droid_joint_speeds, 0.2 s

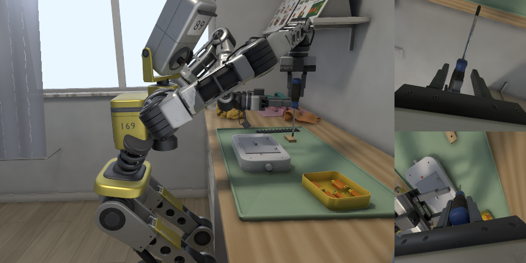R joints 120 3 -95 54 117 -105 -21, 487 -5 232, 0 1 -100, 96 -28 0, 29. L joints 136 7 -126 132 25 -87 -41, 459 -1 200, 98 -19 -2, 19 98 -4, 50. Torso joints 233. Base. Camera 136 -999 383, 1 96 -27, 100 -2 -2

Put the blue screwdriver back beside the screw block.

[0.00, 0.01, 0.00, 0.01, 0.00, 0.00, 0.00, 1.00, -0.06, -0.07, -0.13, -0.31, -0.12, 0.16, -0.17, 0.55, 0.000, 0.000, 0.000, 0.00]
